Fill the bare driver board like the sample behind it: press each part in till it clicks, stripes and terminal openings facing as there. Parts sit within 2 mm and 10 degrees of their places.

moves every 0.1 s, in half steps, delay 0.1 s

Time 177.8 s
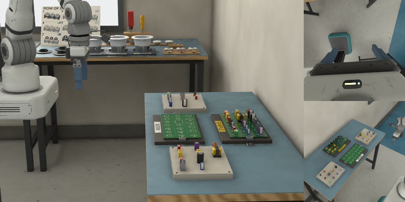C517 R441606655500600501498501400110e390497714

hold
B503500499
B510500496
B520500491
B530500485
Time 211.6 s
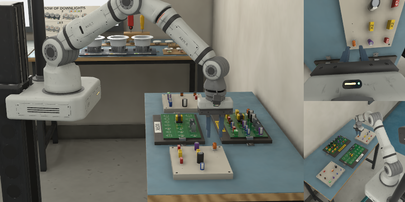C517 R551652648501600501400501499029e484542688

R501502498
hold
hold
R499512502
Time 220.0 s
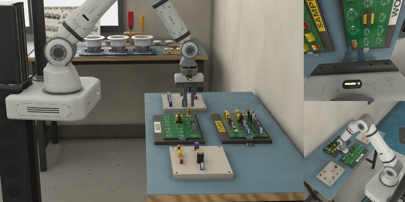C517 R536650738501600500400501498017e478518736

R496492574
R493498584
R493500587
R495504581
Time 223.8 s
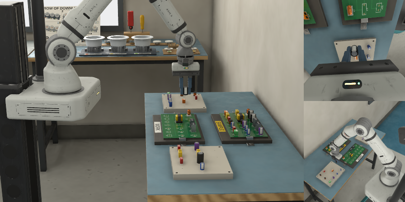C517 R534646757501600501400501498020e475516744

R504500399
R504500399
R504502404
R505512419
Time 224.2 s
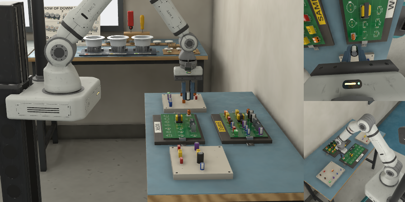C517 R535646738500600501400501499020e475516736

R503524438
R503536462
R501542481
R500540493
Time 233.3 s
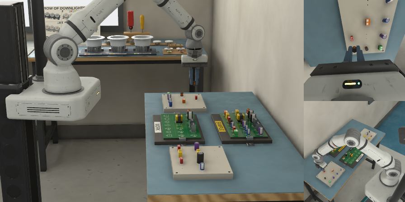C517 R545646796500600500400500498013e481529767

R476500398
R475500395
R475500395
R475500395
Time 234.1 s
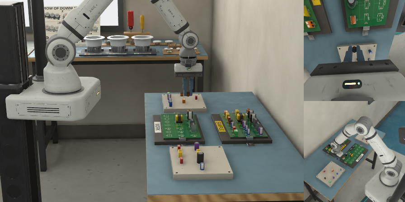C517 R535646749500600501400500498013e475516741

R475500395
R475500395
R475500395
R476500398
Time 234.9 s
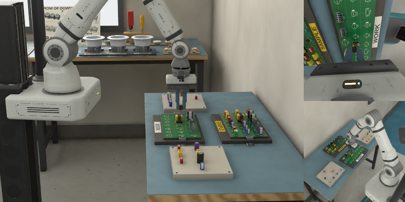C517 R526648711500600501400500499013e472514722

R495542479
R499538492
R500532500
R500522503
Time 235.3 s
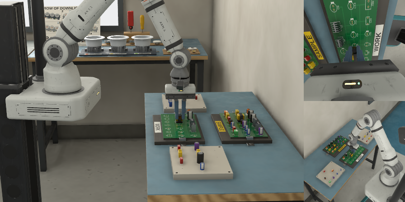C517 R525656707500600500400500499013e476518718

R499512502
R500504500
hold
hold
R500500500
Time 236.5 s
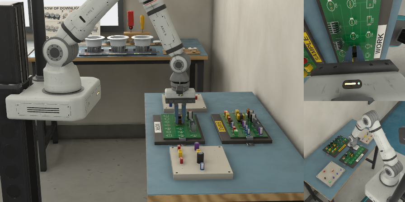C517 R525660707500600500400500499013e479521717

hold
R500500500
hold
R500502500
R500506500
R500510500
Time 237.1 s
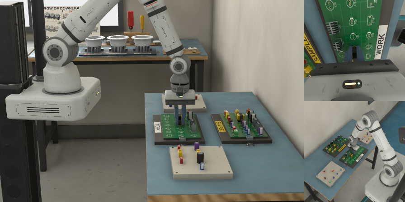C517 R525661707500600500400500499013e480522717

R500514500
R500516500
R500514500
R500508500
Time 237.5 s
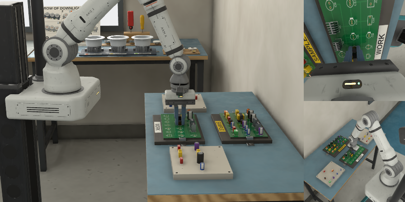C517 R525661707500600500400500499013e480522717

R500504500
R500498500
hold
hold
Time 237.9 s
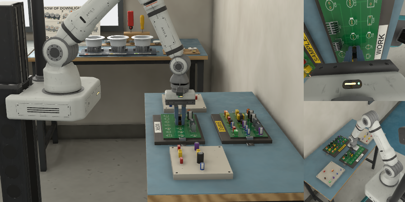C517 R525661707500600500400500499013e480522717

R500498500500500500510
R500498500500500500507
hold
hold
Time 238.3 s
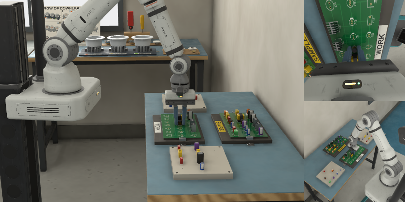C517 R525661707500600500400500499020e480521717

R500496500
R500486500
R499472502
R499458504
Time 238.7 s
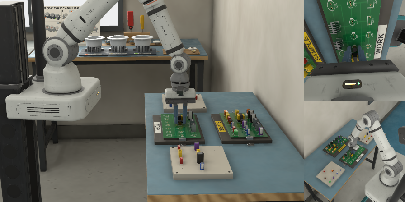C517 R525659707500600500400500499020e479521717

R501450513
R504456532
R505468554500500500506
R508484578
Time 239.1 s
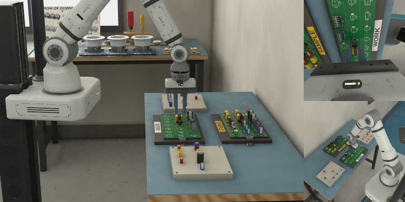C517 R526650712500600500400500499020e473515721

R510496594
R512500605
R514500609
R513500611
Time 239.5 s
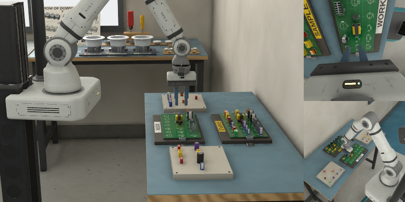C517 R528648732500600500400500499026e473514731

R511500610
R512500608
R512500608
R514500609
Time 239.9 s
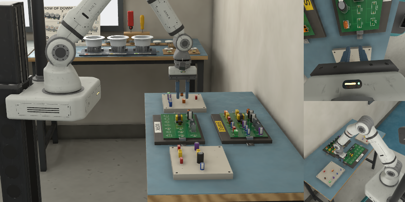C517 R530648755500600500400500499026e474516743

R512502605
R511508590
R507514572
R505518548
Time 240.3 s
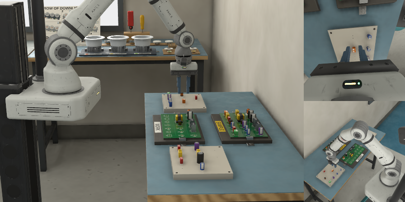C517 R533650775500600500400500499026e476519755

R503516527
R502512511
R500506503
hold
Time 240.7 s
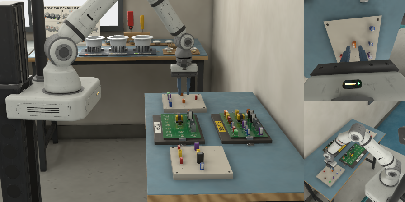C517 R533653781500600500400500499026e478522759

hold
hold
hold
R500512500
R500526500
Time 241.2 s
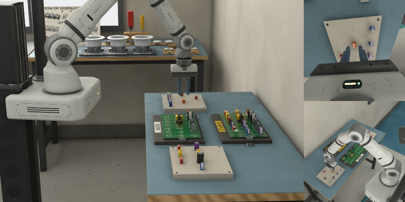C517 R533653781500600500400500498026e478522759

R500536500
R500536500
R500526500
R500516500
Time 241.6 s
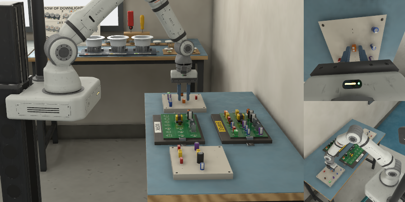C517 R533661780500600500400500499026e482527760

R500506500
hold
R500500500500500500474
hold
hold
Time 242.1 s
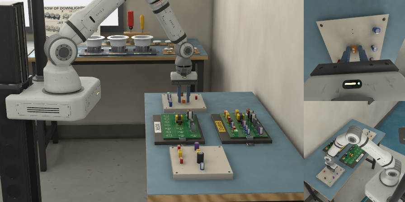C517 R533662781500600500400500499026e482527761

hold
hold
hold
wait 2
R500484500
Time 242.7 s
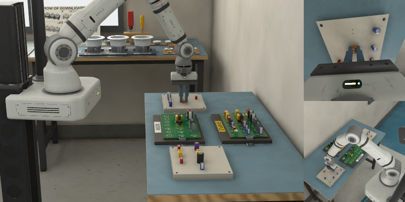C517 R533662781500600500400500499012e482527761

R500468500
R498450496
R496442492
R490444480
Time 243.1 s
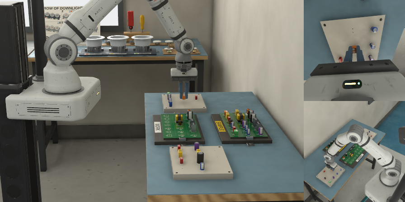C517 R533656780500600500400500498012e479524759

R483454465
R476472445
R470490429
R465500420
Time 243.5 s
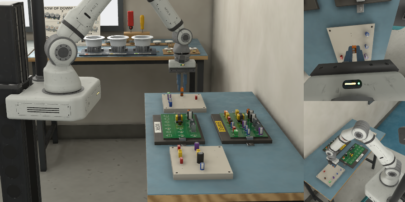C517 R530646773500600500400500498012e473516754

R461500414
R461500412
R462498413
R463500416
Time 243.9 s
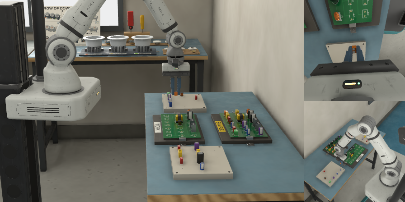C517 R523646756500600501400500499012e469512745

R465502420
R470512433
R476524448
R485536467
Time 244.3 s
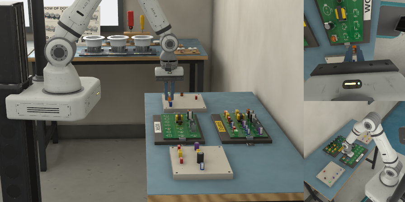C517 R515647739500600501400500499012e466509736

R493542482
R498540493
R500532500
R500522500
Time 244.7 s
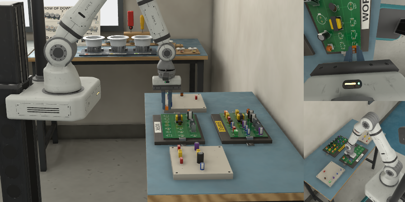C517 R513655734500600500400500499012e472513734

R500512500
hold
hold
R500500500
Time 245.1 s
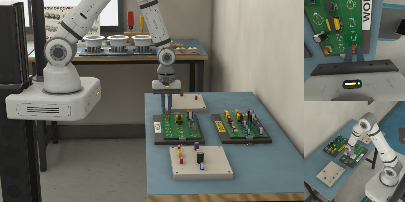C517 R513658734500600500400500499012e475515734

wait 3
R500502500
R500506500
R500510500
R500512500
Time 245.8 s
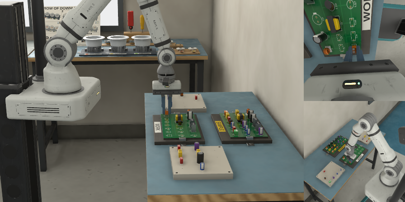C517 R513659734500600500400500499012e476516734

R500510500
R500504500
hold
hold
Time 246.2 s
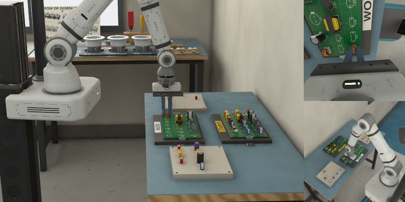C517 R513661734500600500400500499012e476517734

R500508500
R500514500
R500520500
R500522500
R500518500
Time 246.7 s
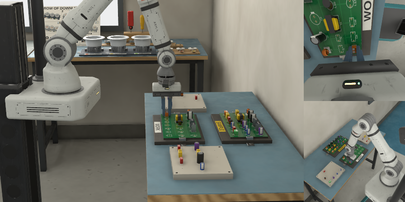C517 R513661734500600500400500499012e477517734

R500512500
R500504500
R500498500
R500496500
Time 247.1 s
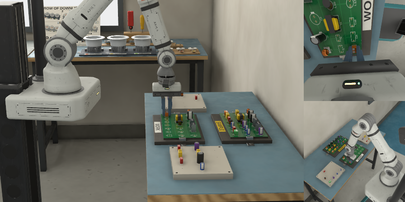C517 R513661734500600500400500499012e476517734

hold
hold
R500496500500500500510
R500496500500500500507
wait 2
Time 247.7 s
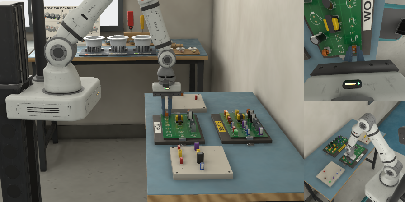C517 R513660734500600500400500499019e476516734

hold
hold
R500494500
R500480500
R500464503
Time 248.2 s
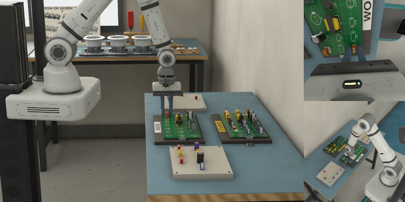C517 R513660734500600500400500499019e476516734

R500452507
R499452522
R502464541
R506480564500500500510
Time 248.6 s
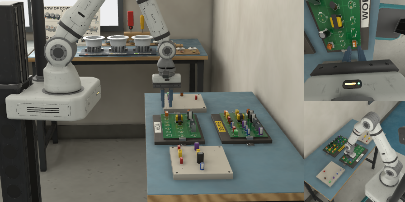C517 R513651736500600500400500499019e469511735

R509492583
R509498596
R507500602
R509500603
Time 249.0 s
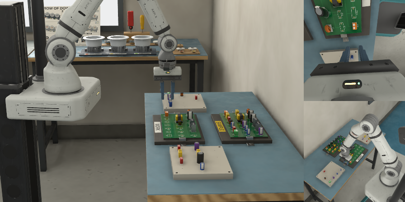C517 R515649752500600500400500499029e467510744

R509500603
R509500603
R510500601
R507504592
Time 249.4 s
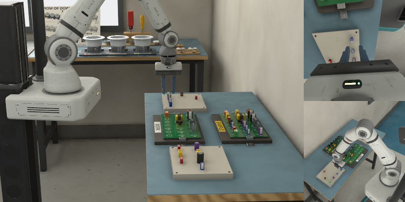C517 R517649777500600500400500499029e468514758

R507510579
R505516558
R504518535
R501516516
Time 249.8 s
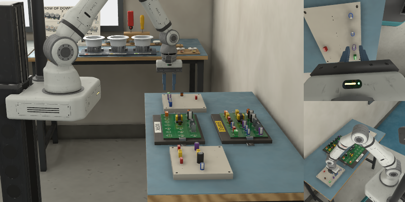C517 R518651792500600500400500499029e470518766

R501508506
hold
hold
hold
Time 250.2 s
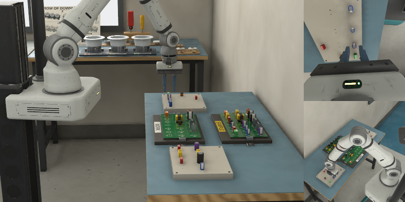C517 R518653793500600500400500499029e470519766

R500514500
R500528500
R500538500
R501536498
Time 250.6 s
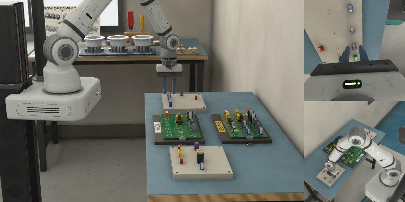C517 R518657793500600500400500499029e472520767

R498528499
R500516500
hold
hold
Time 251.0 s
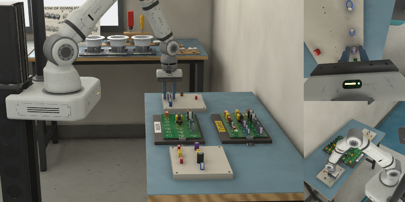C517 R518662793500600500400500499029e475524769

R500500500500500500471
R500500500
hold
hold
hold
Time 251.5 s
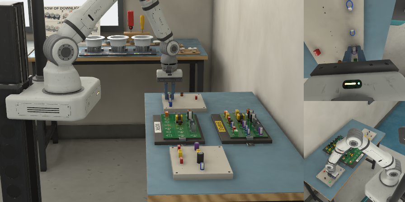C517 R518662793500600500400500499015e475524769

hold
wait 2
R500484500
R500468500
R500450497
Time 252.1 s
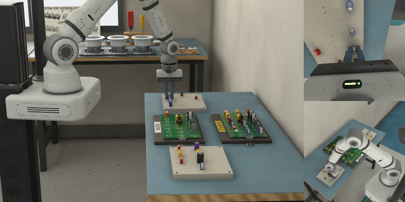C517 R518661793500600500400500499014e475523769

R500442490
R502444474
R503456452
R505474429
